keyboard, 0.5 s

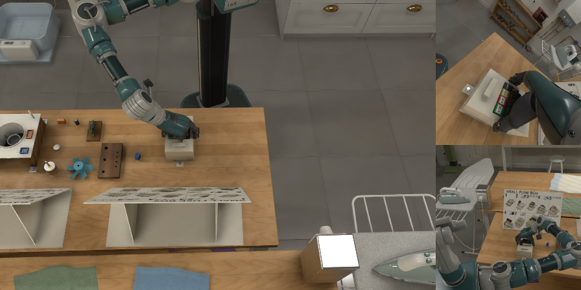R -104 1113 666, 2 100 0, 100 -2 2, 88, tips 15 -5 124, 24 98 126, 7 97 125, -10 42 56, -22 42 51. Base. Camera 1172, 2 87 49, 100 -2 0

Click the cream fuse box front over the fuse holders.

> d1 r9 s1 x14 thumb 1 -16 -1 index 0 7 0 middle 0 8 0
